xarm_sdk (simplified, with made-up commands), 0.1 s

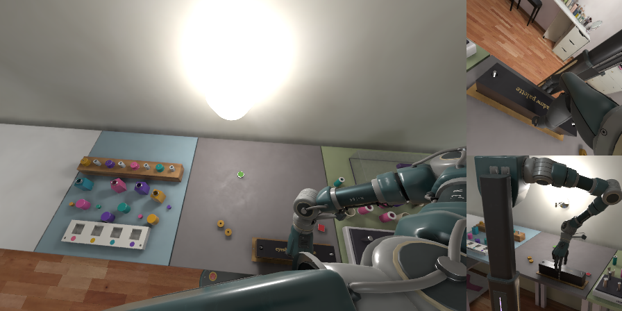R 147 -246 81, -1 0 -100, -97 25 1, 67, tips 15 5 124, 24 87 125, 6 87 125, -10 42 58, -22 41 53. Base. Camera 120 -17 822, 52 -9 -85, -17 -99 0
arm.set_servo_cartesian([146.5, -245.7, 81.3, 179.6, 0.1, -104.6])
arm.set_gripper_position(592)
arm.move_thumb(14.7, 5.2, 124.3)
arm.move_index(23.5, 87.1, 125.3)
arm.move_middle(6.0, 86.9, 125.3)
arm.move_ring(-10.4, 42.3, 58.4)
arm.move_little(-22.1, 41.2, 53.0)
base.move(0.0, 0.0, 0.0)

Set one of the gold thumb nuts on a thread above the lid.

arm.set_servo_cartesian([158.6, -221.5, 108.0, 179.5, 0.2, -105.6])
arm.set_gripper_position(564)
arm.move_thumb(14.7, 10.2, 124.3)
arm.move_index(23.5, 83.1, 125.3)
arm.move_middle(6.0, 82.9, 125.3)
arm.move_ring(-10.4, 40.4, 66.4)
arm.move_little(-21.1, 39.2, 60.0)
